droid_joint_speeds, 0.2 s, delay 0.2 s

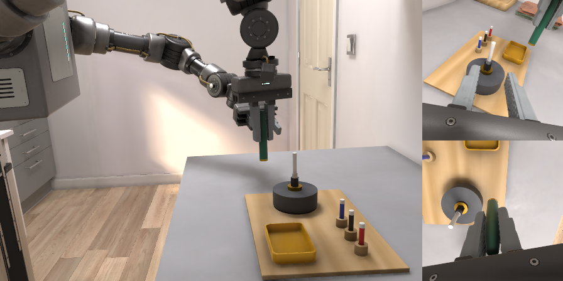R joints 112 23 -122 98 -65 16 -112, 549 -210 194, 1 0 -100, -100 -9 -1, 16. L joints 79 22 -111 78 5 23 -104, 615 -47 161, 12 -94 -31, -99 -13 0, 33. Torso joints 759. Camera 337 -921 378, 14 96 -25, 99 -16 -6

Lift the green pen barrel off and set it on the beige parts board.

[-0.43, -0.04, -0.06, -0.19, 0.16, -0.31, 0.23, 1.00, 0.01, 0.01, 0.00, 0.04, 0.00, -0.03, 0.00, 0.70, 0.001]
